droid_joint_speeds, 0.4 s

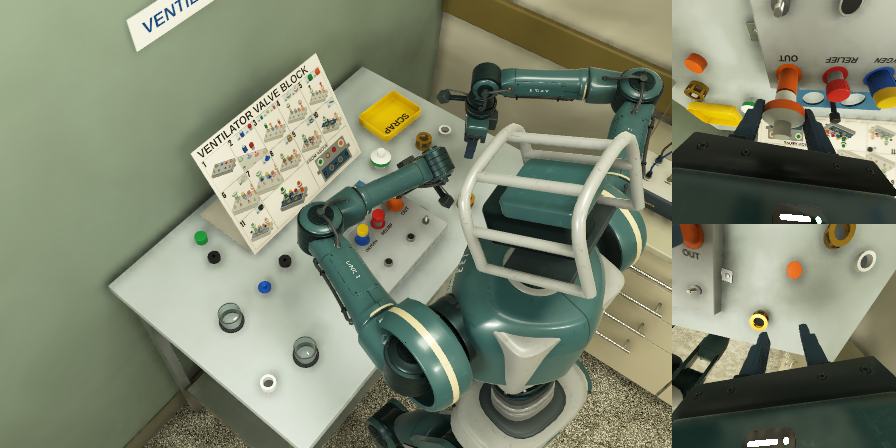R joints 115 60 -116 107 -80 83 -2, 440 -302 151, 1 0 -100, 70 -71 1, 42. L joints 88 -3 -95 89 -122 87 94, 469 -106 110, 50 0 -86, 0 100 0, 52. Torso joints 404. Base. Camera -213 564 1299, 47 -33 -82, -59 -81 -1

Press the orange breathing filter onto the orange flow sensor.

[0.00, 0.00, 0.00, -0.01, 0.00, 0.00, 0.00, 0.62, -0.03, 0.00, -0.03, -0.01, -0.03, -0.03, 0.01, 0.61, 0.000, 0.000, 0.000, 0.000]
